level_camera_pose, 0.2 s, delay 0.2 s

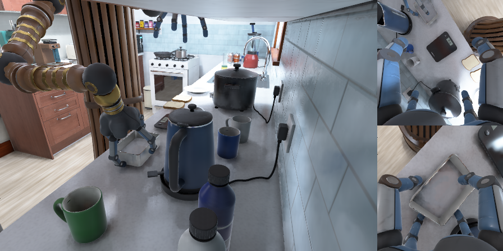R -194 388 651, 12 92 36, 95 0 -32, 123, tips 0 -71 179, 72 0 179, 0 72 179, -72 0 179. L -36 32 1007, -1 96 -26, -98 4 18, 195, tips 0 110 179, 110 0 179, 0 -110 179, -110 0 179. Camera 434, 0 43 91, 100 -1 0
R452597413512592536595500468123t500500500i500500500m500500500r500500500 L491508502499596474402504518195t500500500i500500500m500500500r500500500

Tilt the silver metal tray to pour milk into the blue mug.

R452597413512592536595500468093t500516500i483500500m500483500r501500500 L491508502499596474402503518195
